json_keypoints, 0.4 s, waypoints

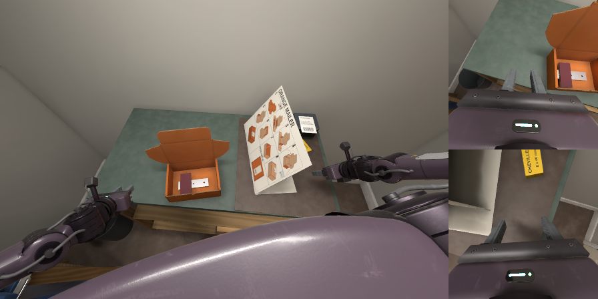R 336 -531 99, 45 1 -90, 1 -100 0, 76. L 442 260 178, 70 -10 -71, -15 -99 0, 30. Base. Head -16 56. Camera 122 -21 781, 54 -15 -83, -27 -96 0
{"right": {"points": [282.5, -531.6, 206.8, 335.5, -482.6, 99.5, 336.6, -578.7, 99.2]}, "left": {"points": [358.2, 272.8, 262.7, 438.3, 235.5, 177.8, 445.7, 284.9, 177.8]}, "base": [0.0, 0.0, 0.000], "head": [-0.278, 0.978]}

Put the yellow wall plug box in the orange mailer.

{"right": {"points": [422.8, -566.1, 177.0, 470.1, -513.9, 68.6, 477.6, -609.7, 68.4]}, "left": {"points": [358.1, 272.7, 262.6, 438.3, 235.3, 177.8, 445.7, 284.7, 177.7]}, "base": [0.0, 0.1, 0.000]}
